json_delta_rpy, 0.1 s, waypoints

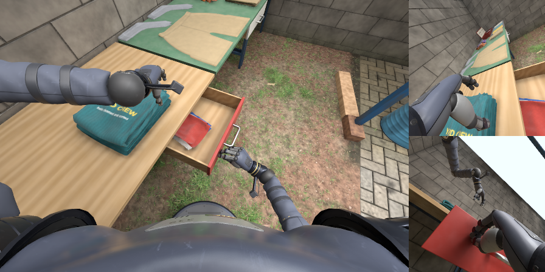R 393 -76 732, 44 85 -31, 14 27 95, 0, tips 14 40 124, 23 47 123, 6 49 124, -9 41 60, -21 40 54. L 526 149 991, 31 1 -95, -95 -1 -31, 80, tips 15 1 124, 24 -94 125, 6 -94 125, -10 -40 66, -21 -39 59. Base. Head 0 60. Camera 115 -2 1380, 50 0 -87, 0 -100 0

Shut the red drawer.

{"right": {"position": {"x": 15.8, "y": 28.0, "z": -1.2}, "rotation": {"roll": -0.1, "pitch": 0.0, "yaw": -0.3}, "thumb": {"thumb_x": 0.3, "thumb_y": 4.4, "thumb_z": -1.1}, "index": {"index_x": 0.6, "index_y": 2.3, "index_z": 1.0}, "middle": {"middle_x": 0.6, "middle_y": -0.2, "middle_z": -0.1}, "ring": {"ring_x": -0.2, "ring_y": -0.7, "ring_z": 0.7}, "little": {"little_x": 0.8, "little_y": 0.2, "little_z": 0.5}}, "left": {"position": {"x": 0.9, "y": 0.4, "z": -0.9}, "rotation": {"roll": -0.5, "pitch": 0.0, "yaw": -0.7}, "thumb": {"thumb_x": 0.1, "thumb_y": -0.1, "thumb_z": 0.0}, "index": {"index_x": 0.0, "index_y": -0.2, "index_z": 0.0}, "middle": {"middle_x": -0.1, "middle_y": -0.3, "middle_z": -0.2}, "ring": {"ring_x": -0.1, "ring_y": -0.2, "ring_z": -0.7}, "little": {"little_x": 0.2, "little_y": 0.0, "little_z": 0.1}}, "head": {"pan": 0.2, "tilt": -0.1}}
